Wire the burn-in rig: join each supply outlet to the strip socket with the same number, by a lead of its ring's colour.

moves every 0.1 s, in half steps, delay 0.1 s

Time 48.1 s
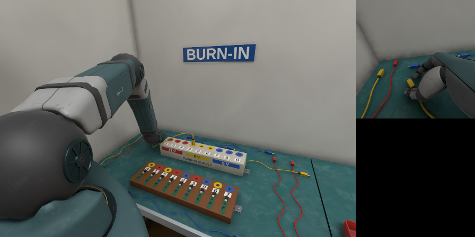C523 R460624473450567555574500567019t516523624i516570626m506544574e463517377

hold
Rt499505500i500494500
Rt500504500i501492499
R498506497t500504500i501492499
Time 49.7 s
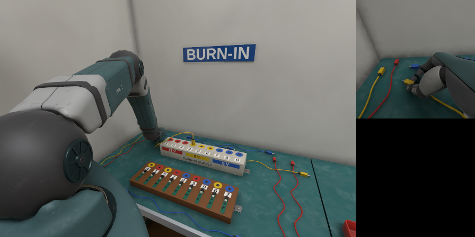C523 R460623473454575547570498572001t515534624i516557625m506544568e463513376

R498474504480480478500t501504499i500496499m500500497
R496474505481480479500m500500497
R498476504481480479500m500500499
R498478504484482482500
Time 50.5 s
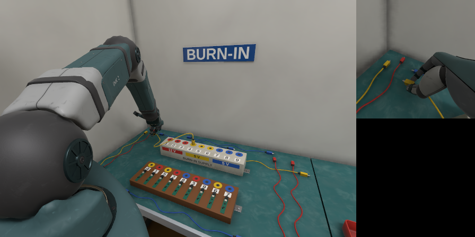C523 R460616473465591521552500585002t515534624i516557625m506544565e463506375

hold
R500500500
R499492498500496497500t502508498i502492497
R499478496501490492500i502491497m500500499
R500460490501484484500t502509498m500500498
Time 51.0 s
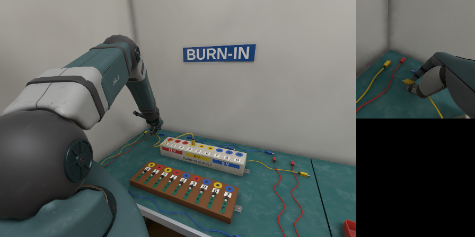C523 R460614473467592521549498587002t516534624i517557625m506544565e462504374

R499446486500478480500i501491497
R498438481499472476500
R497438480499470473500m500501499
R498444474502470473500
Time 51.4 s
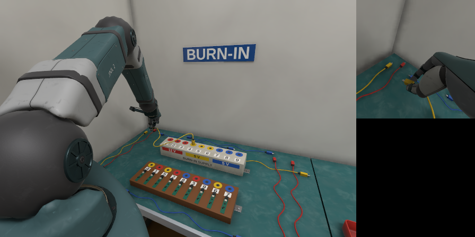C523 R460602469480597516531491595002t516534624i516557625m506545563e462492370

R498454468502472473500
R499464460500472474500
R499474453499472473500
R498484446499472473500
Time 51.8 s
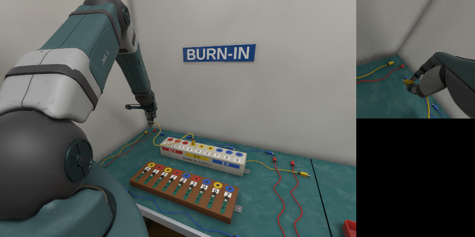C523 R460594461497599514509486599002t516534624i516557625m506545563e461482364

R499492437499472473500
R499498433499472473500
R500500432499472473500t501510497i501490496
R500500432502472473500t502512496i502487495
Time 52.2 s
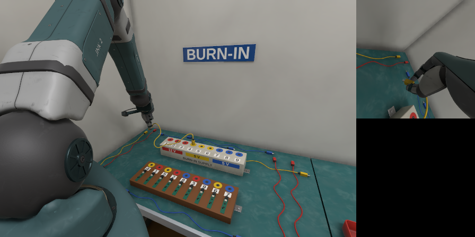C523 R461593447514598516485486598002t516534624i516557625m506545563e460474358

R500500432502472473500t502510497i502490497
R500502432499472473500t501508497i501491497
R501502433499472473500
R503502432501472472500t501508498
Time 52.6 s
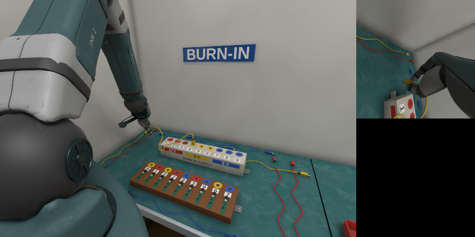C523 R462593433530593521463490592002t516534624i516557625m506545563e459468353

R502502430502474473500
R502502430500474474500
R503502432501474472500
R503506435501472472500t502511496i502489496
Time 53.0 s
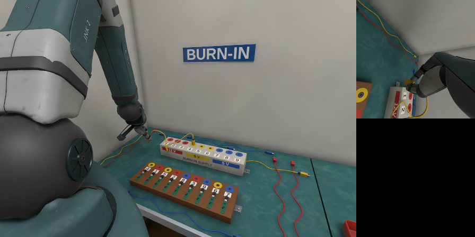C523 R463593418543585530444499583002t516534624i516557625m506545563e459464349

R503516439501472472500t501509497i501491497
R504532449501474472500
R503550462500476474500
R502558476500482480500
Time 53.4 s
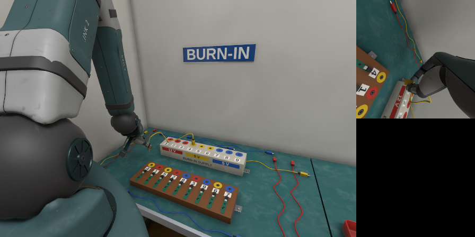C523 R463599408552575540430511571002t516535624i516557625m506545563e458467352

R500556487500490490500
R499542496
hold
R500504500
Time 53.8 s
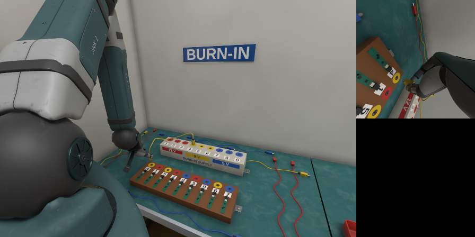C523 R464608406554573543428514568002t516535624i516557625m506545563e458475359

hold
R500500500
R498504501502500499500
R498510501504498499500
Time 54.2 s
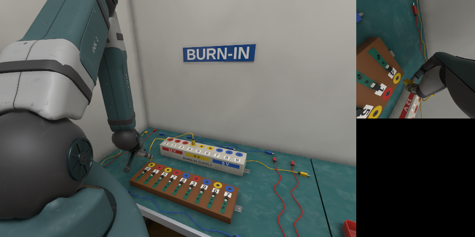C523 R463608406554572543428514568002t516535624i516557625m506545563e458475359

R500516500504498499500
R500520500
R500518500
R500516500
